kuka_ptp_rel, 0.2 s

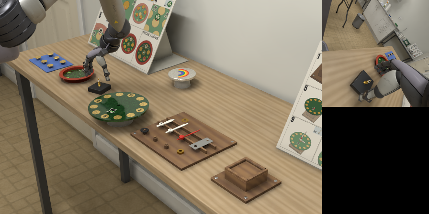R joints 117 -11 17 92 46 -38 -133, 410 77 57, -1 0 -100, -36 93 0, 73, tips 12 -3 105, 18 82 105, 3 82 105, -10 83 102. Torso joints 827. Base. Camera -320 -1306 747, 51 72 -47, 80 -60 -4

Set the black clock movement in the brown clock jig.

PTP_REL {A1 -3.14, A2 0.06, A3 -0.20, A4 -1.92, A5 -0.35, A6 0.98, A7 -0.77}
GRIP(72.9)
